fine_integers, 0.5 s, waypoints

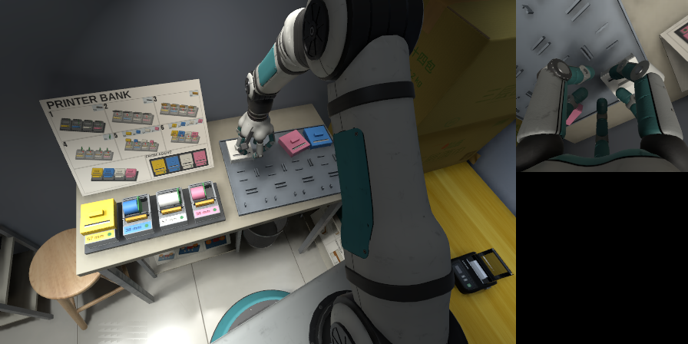R 606 -147 114, 0 1 -100, 97 -22 0, 44, tips 0 -30 146, 28 -9 147, 17 24 146, -18 24 147, -29 -9 147. Base. Camera 148 174 815, 44 -34 -83, -49 -87 10
60645,-14657,11351,-24528,-19544,-114,4389,0,-2995,14644,2842,-917,14661,1741,2431,14640,-1755,2432,14680,-2881,-924,14683,0,0,0

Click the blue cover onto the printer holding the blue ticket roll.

60437,-34871,11160,-24592,-19534,-32,4392,0,-2954,14640,2869,-883,14665,1739,2447,14636,-1727,2389,14675,-2870,-922,14687,8,4,0
